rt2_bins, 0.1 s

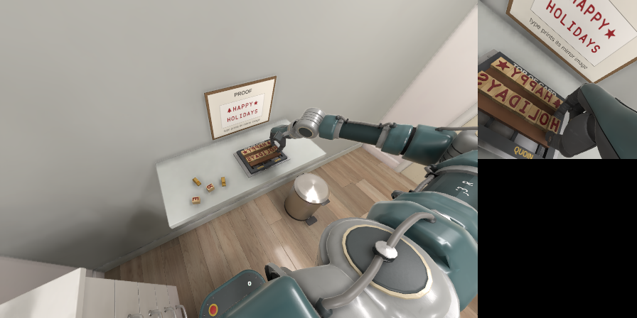R 464 -420 885, 0 -1 -100, 100 -4 0, 11, tips 15 28 124, 15 65 125, 7 45 63, -10 43 56, -22 42 51. Camera 119 -43 1385, 56 -31 -77, -49 -87 0

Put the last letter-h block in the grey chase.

0 128 128 128 128 128 128 218 128 127 128 128 128 128 128 128 128 128 128 128 128 128 128
